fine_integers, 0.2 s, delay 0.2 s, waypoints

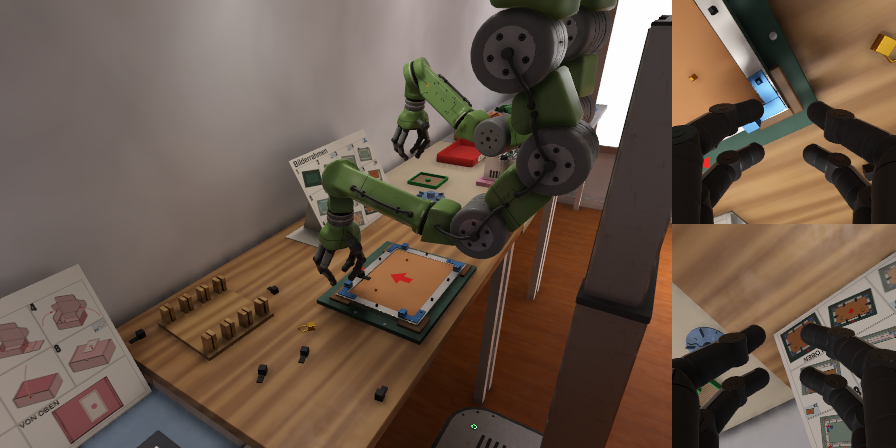R 517 -333 236, 12 -11 -99, 58 81 -1, 24, tips 18 -20 147, 18 20 147, -18 20 146, -18 -20 146. L 428 190 91, 9 -5 -99, 50 87 0, 30, tips 18 24 147, 18 -23 147, -18 -23 146, -18 23 146. Base. Camera -106 913 668, 54 -72 -44, -81 -58 -3
51653,-33331,23568,9118,28459,-943,2425,1820,-2028,14665,1842,1997,14692,-1842,1973,14648,-1842,-1970,14642,42793,19009,9134,7818,29389,-399,3025,1801,2370,14673,1842,-2255,14686,-1842,-2267,14644,-1842,2317,14642,0,0,0

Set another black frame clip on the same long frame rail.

51702,-33327,23525,9110,28496,-925,2411,1817,-2082,14676,1842,2064,14663,-1842,1945,14647,-1842,-1925,14651,41932,25217,8579,11114,28364,-555,3100,1795,2390,14660,1842,-2218,14681,-1842,-2229,14639,-1842,2332,14637,88,82,8
